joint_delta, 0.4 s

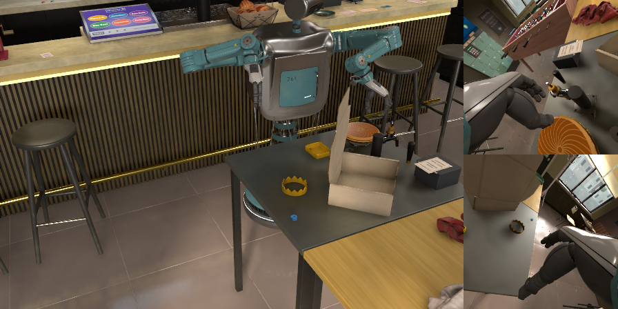R joints 114 79 -75 135 77 -95 67, 426 -330 270, 0 0 -100, 97 -26 0, 96, tips 15 -12 123, 21 106 124, 4 106 125. L joints 118 21 -106 92 75 -100 122, 569 151 188, 0 -1 -100, -59 -81 0, 41, tips 15 -19 124, 23 -75 125, 7 -75 125. Torso joints 245. Base. Camera 2015 -948 997, -82 26 -50, 32 95 -3

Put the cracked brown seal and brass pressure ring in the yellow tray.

R500500500500500499500500 L453483486329458555399501t500501500i500500500m500500500 B500500500
